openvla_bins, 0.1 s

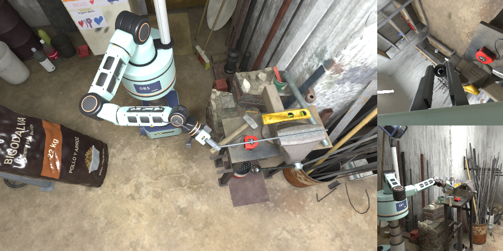R 135 102 957, 76 61 24, -8 -27 96, 20. Camera 2013, -3 -40 -92

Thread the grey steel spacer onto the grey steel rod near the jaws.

130 127 128 128 128 128 2
